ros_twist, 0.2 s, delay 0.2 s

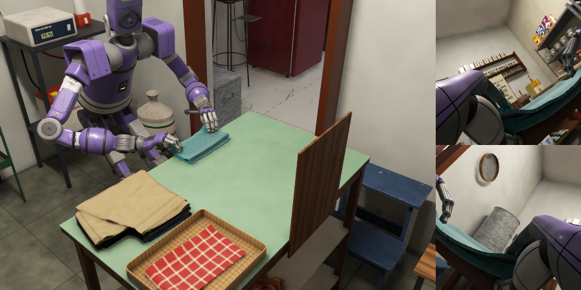R 503 -100 818, 67 47 -57, 47 33 82, 21, tips 16 23 124, 21 60 126, 4 60 126, -13 60 122. L 502 95 817, 67 -46 -58, -47 33 -82, 20, tips 15 -23 125, 21 -60 126, 4 -56 126, -12 -60 122. Base. Camera 1594 -1064 1766, -56 62 -54, 75 66 -2

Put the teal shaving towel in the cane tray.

right_twist: {linear: {x: -0.006, y: 0.001, z: 0.009}, angular: {x: 0.00, y: 0.00, z: 0.00}}
right_gripper: {position: 0.013}
right_thumb: {thumb_x: 0.000, thumb_y: 0.000, thumb_z: 0.000}
right_index: {index_x: 0.000, index_y: -0.020, index_z: -0.003}
right_middle: {middle_x: 0.000, middle_y: -0.014, middle_z: -0.004}
right_ring: {ring_x: 0.000, ring_y: -0.020, ring_z: 0.000}
left_twist: {linear: {x: -0.006, y: 0.000, z: 0.006}, angular: {x: 0.00, y: 0.00, z: 0.00}}
left_gripper: {position: 0.011}
left_thumb: {thumb_x: 0.000, thumb_y: 0.000, thumb_z: 0.000}
left_index: {index_x: 0.000, index_y: 0.016, index_z: 0.001}
left_middle: {middle_x: 0.004, middle_y: 0.018, middle_z: -0.001}
left_ring: {ring_x: 0.000, ring_y: 0.015, ring_z: 0.000}
cmd_vel: {linear: {x: 0.000, y: 0.000}, angular: {z: 0.00}}
